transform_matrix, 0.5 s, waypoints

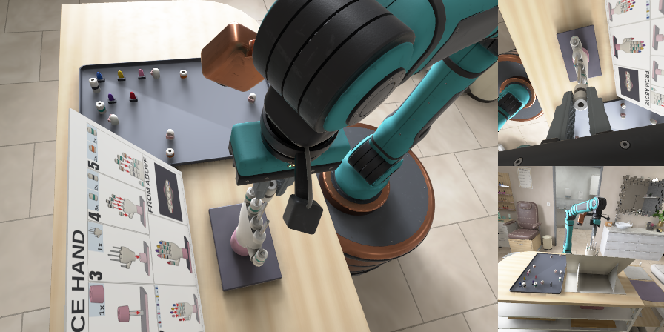R 605 232 310, 0 -1 -100, 100 -3 0, 16. Camera 723 382 692, -23 -42 -88, -96 26 12
matrix: 0.035 0.999 0.003 0.605 0.999 -0.035 -0.007 0.232 -0.007 0.003 -1.000 0.310; gripper: 0.016

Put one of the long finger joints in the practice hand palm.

matrix: 0.034 0.999 0.003 0.604 0.999 -0.034 -0.002 0.236 -0.001 0.003 -1.000 0.268; gripper: 0.009
